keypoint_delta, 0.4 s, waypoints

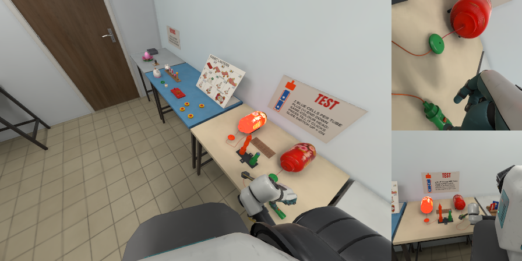R 361 634 134, 26 88 -39, 83 0 56, 22, tips 15 21 124, 15 73 126, 6 44 74, -10 40 66, -21 39 59. Base. Camera 691, 0 75 66, 100 0 0

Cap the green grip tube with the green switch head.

R499509492505498499499498493t500500500i500500500m500500500r500500500l499500500 B500500500
